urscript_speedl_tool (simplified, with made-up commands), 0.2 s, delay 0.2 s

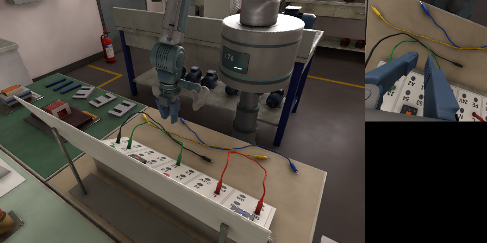R -52 482 656, -1 98 18, 85 10 -51, 20. Camera 1418, -2 60 80, 100 4 0

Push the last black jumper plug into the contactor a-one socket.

speedl(in_tool([0.015, 0.051, 0.016, -0.37, 0.25, 0.58]), a=5)
rq_move(200)
